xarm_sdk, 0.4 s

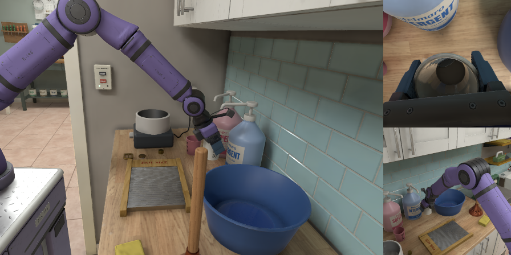R 345 -833 146, 10 -48 -87, -97 -24 2, 69. Camera -472 -665 523, 93 -9 -35, -7 -100 7
arm.set_servo_cartesian([345.1, -832.7, 146.2, 178.5, -29.2, -75.5])
arm.set_gripper_position(622)

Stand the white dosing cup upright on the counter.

arm.set_servo_cartesian([382.6, -845.9, 70.6, 180.4, -32.1, -78.8])
arm.set_gripper_position(543)
